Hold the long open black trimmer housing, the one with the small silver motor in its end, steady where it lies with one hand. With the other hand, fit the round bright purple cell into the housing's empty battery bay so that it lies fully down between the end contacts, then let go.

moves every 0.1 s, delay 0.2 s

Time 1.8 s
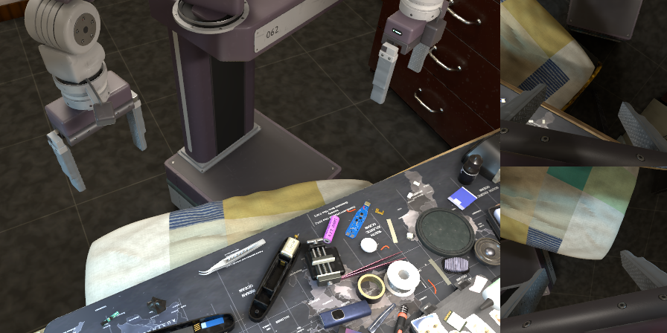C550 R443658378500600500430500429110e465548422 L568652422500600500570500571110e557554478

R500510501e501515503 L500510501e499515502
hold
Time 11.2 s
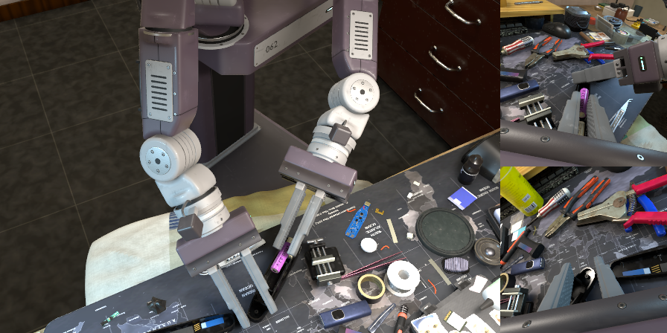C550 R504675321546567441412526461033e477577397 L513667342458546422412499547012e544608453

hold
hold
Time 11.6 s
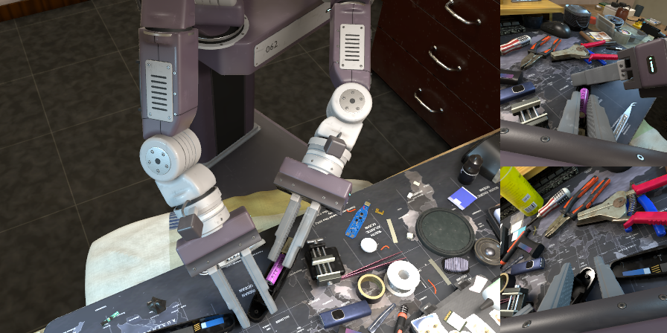C550 R504675321546567441412526461033e476577398 L511669340458545421412499547012e544615452

L500504502500498498500
L500505502500498499500
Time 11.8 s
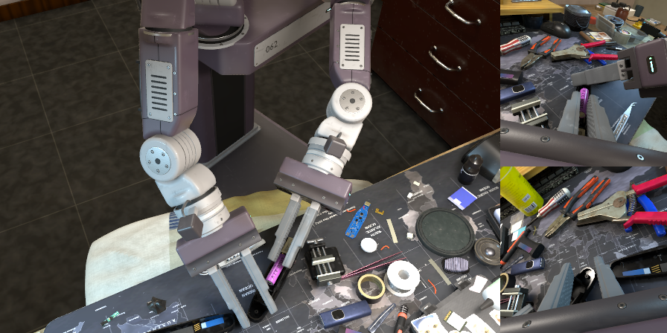C550 R504675321546567441412526461033e476577397 L511669340458545421412499547012e544615452

L500504502500498500500
L499503501499499500500
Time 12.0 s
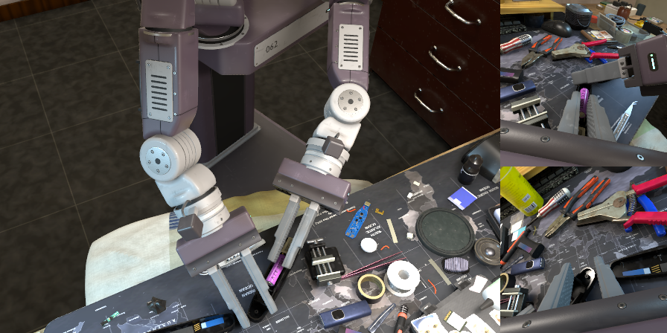C550 R504675321546567441412526461033e476577397 L511670340459546421411500546012e543614452

L499501501498500500510
L500500501499500501508
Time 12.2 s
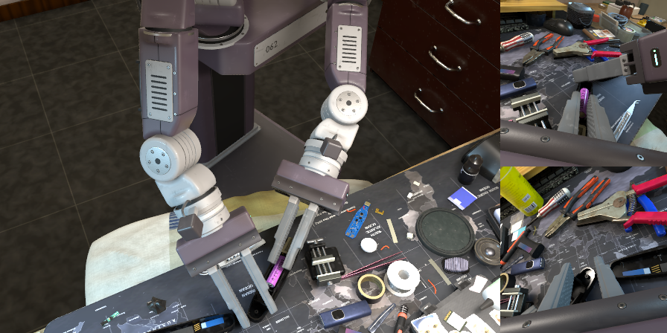C550 R504675321546567441412526461033e476577397 L511671340461546420410500544012e543614452

hold
hold
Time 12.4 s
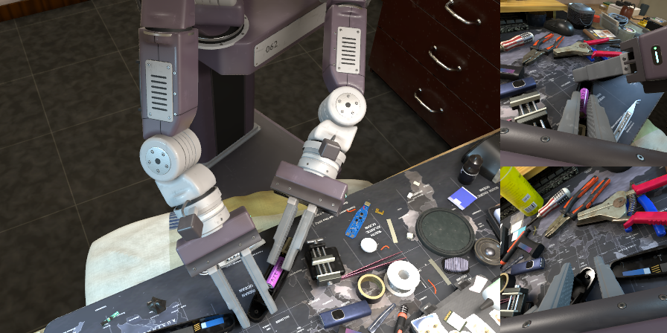C550 R504675321546567441412526461033e476577397 L511672340461545420410501544017e542615452

hold
hold
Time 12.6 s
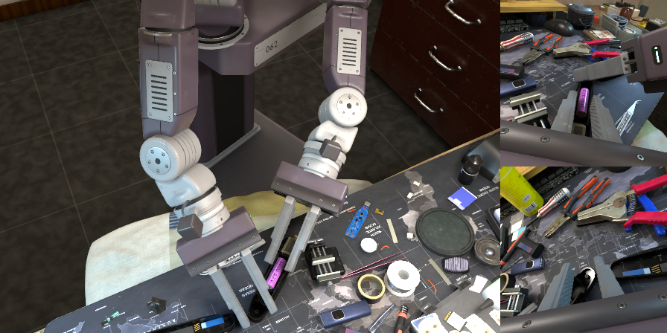C550 R504675321546567441412526461033e476577397 L511672340461545420410500544021e543615452

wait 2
L500495501
L498490501
L492490500498499501500
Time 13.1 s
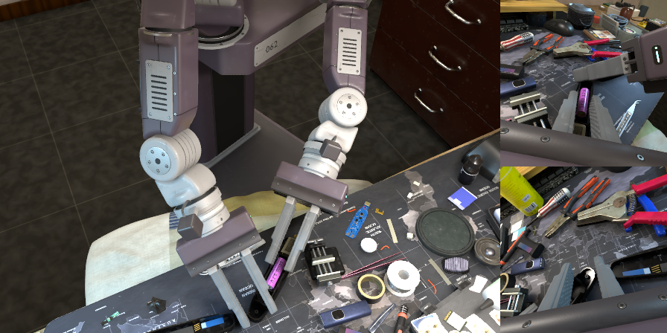C550 R504675321546567441412526461033e476577397 L511672340461545420410500544020e543615452

L486493499496498501500
L489500500497498501500
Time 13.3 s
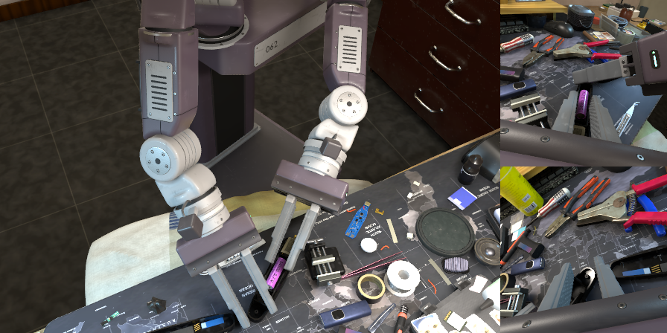C550 R504675321546567441412526461033e476577397 L511670340461545420410500544020e542614452

L495507501
L499510501
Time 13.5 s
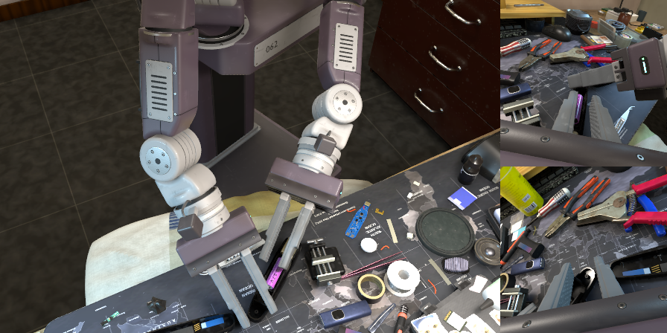C550 R504675321546567441412526461033e477577397 L507669339461542418410501543020e540614453

L501512502
L501515503
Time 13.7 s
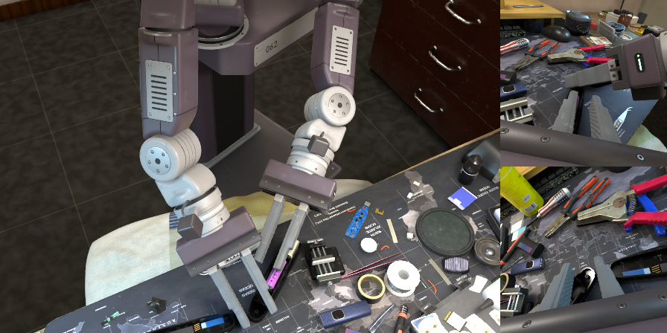C550 R504675321546567441412526461033e476577397 L507670339462541417409501542020e540616453

L501516503
L502519504
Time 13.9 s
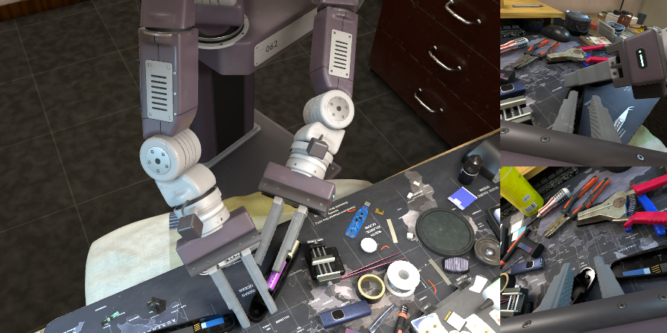C550 R504675321546567441412526461033e477577397 L507671339462540417409501542020e540617453

L503519504
L503522505
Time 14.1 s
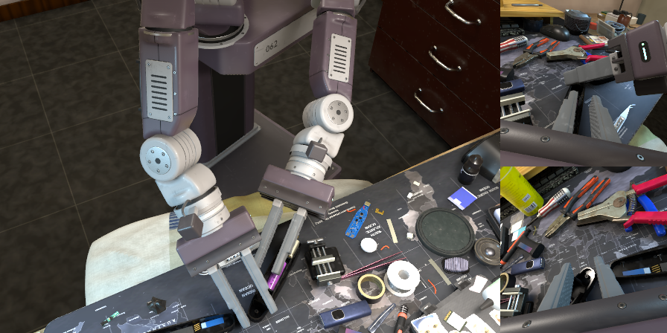C550 R504675321546567441412526461033e477577397 L506673339461539417410501543020e540619453

L503525506
hold
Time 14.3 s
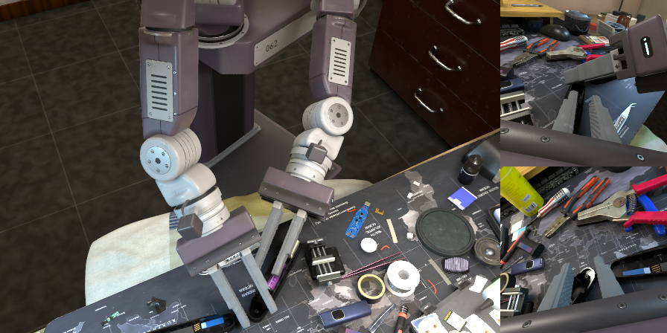C550 R504675321546567441412526461033e477578397 L506673338461538416410502543020e540621453

hold
R500500501 L503523507
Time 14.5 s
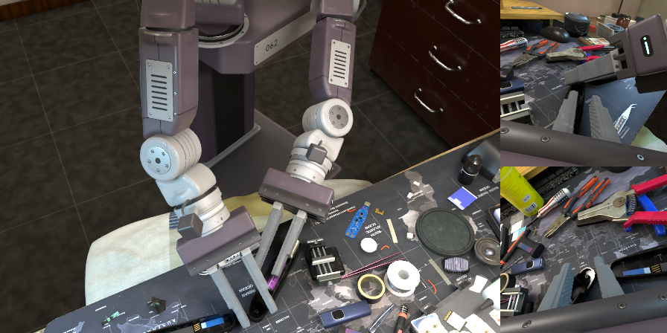C550 R504675321546567441412526461033e477578397 L506673338461536415410502543020e540623453

R500499501501500500506 L503520507
R500498501 L503515507
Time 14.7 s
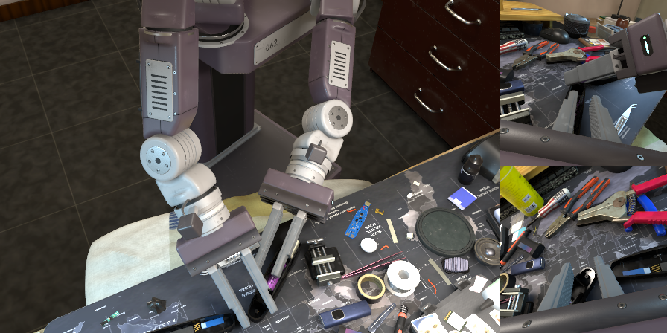C550 R504675321546567441412526461033e477578397 L506673338461536415410502543020e540623453

L503507507
L503498507
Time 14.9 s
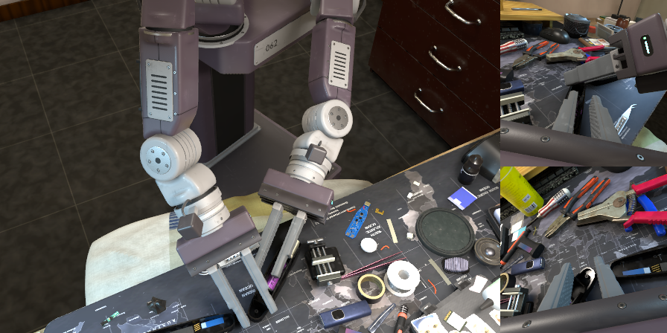C550 R504675321546567441412526461033e477578397 L506673338461536415410502543020e540622453

L503488506504499500506
L507480509
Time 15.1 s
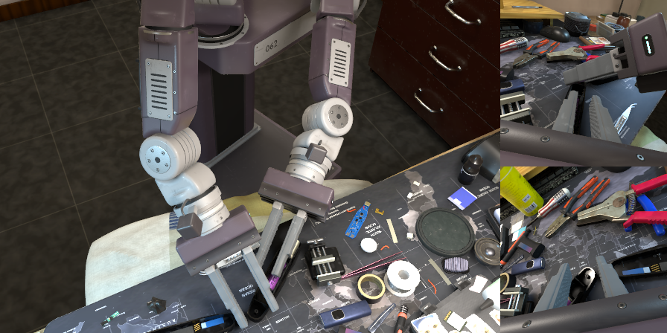C550 R504675322546567441412526461039e476577398 L507673339461538416410502543020e540620453

L512478514500500500514
R500494503 L516481517
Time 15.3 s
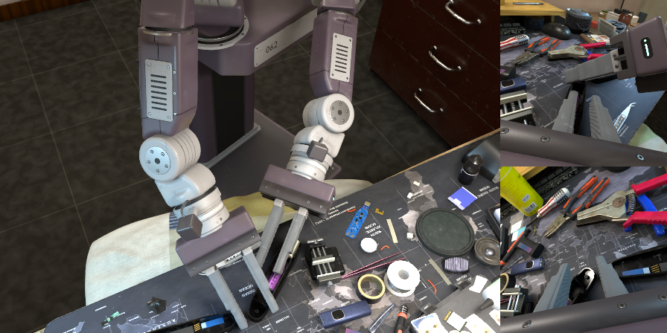C550 R504675321546567442412526461039e476577398 L507672339462540417409501542020e540615453

R500489503 L517485517500500500504
R498482504 L514489515
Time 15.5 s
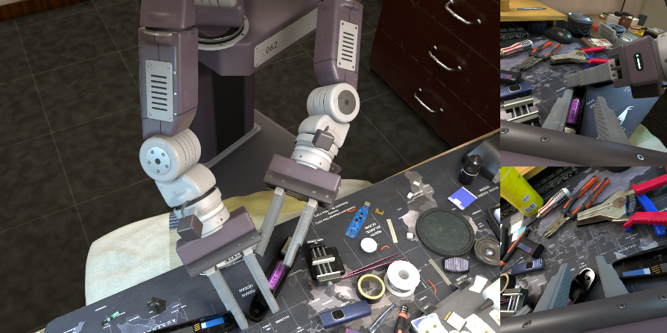C550 R504675321546567442412526461039e477577398 L510667341462540417409501542034e541607453

R495476507499500500505 L511491512
R492473511 L508493508
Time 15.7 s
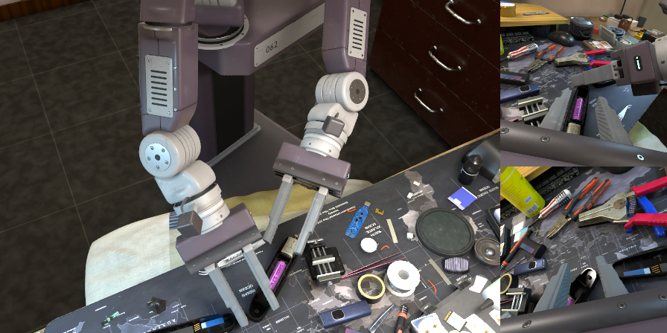C550 R504673322546567442412526461039e477575399 L513664345462540417409501542038e543600454

R490475514 L504496506
R491482512
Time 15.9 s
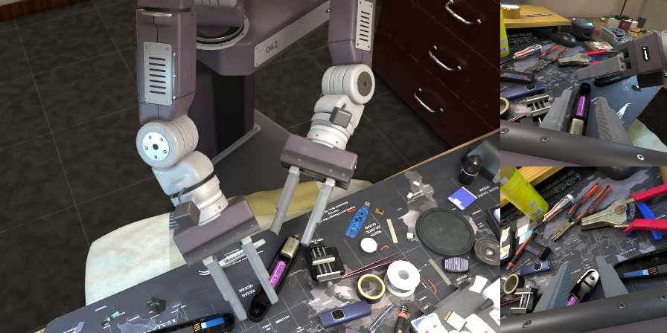C550 R503668323545567441412526461043e476572402 L516662347462540417409501542038e544596455

R494489508 L501499502
hold
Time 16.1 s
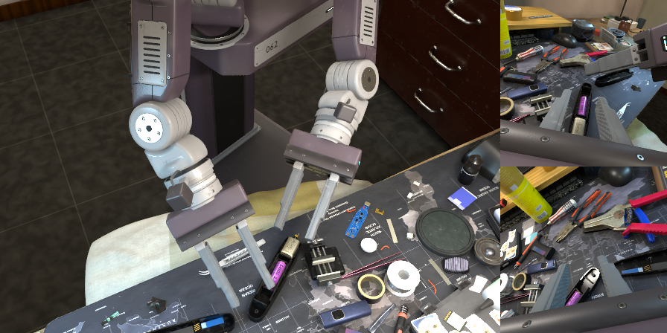C550 R500662326545567441412526461044e475566407 L517661348462540417409501542038e545595456

R500498502 L500499501
hold
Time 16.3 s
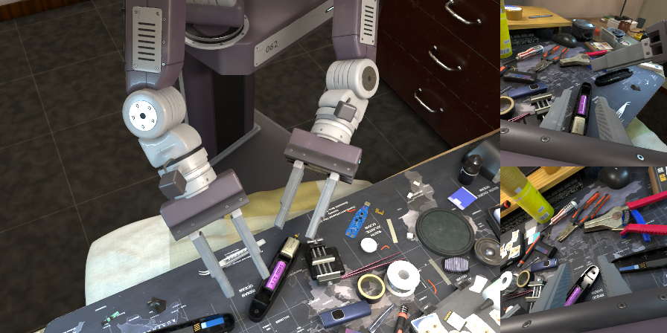C550 R499661327545567441412526461044e475566407 L517661348462540417409501542038e545595456

hold
hold
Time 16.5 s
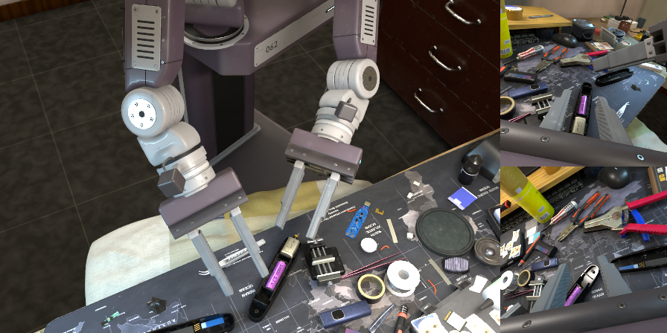C550 R499660327546567441412526461044e475565408 L517661348462541417409501542038e545595456

hold
hold
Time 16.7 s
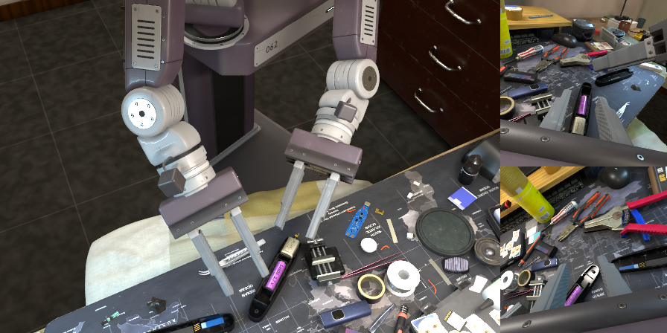C550 R499660327546567441412526461044e475565408 L517661348462541417409501542038e545595456

hold
hold
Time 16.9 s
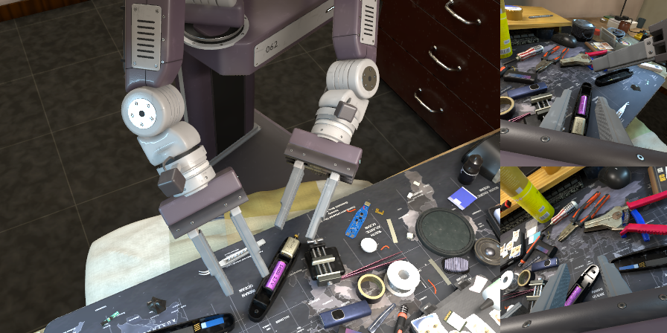C550 R499660327546567441412526461044e475565408 L517661348462541417409501542038e545595456

hold
hold
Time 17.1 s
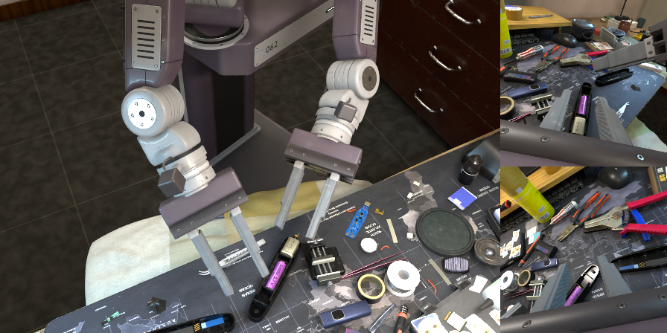C550 R499660327546567441412526461044e475565408 L517661348462541417409501542038e545595456

done
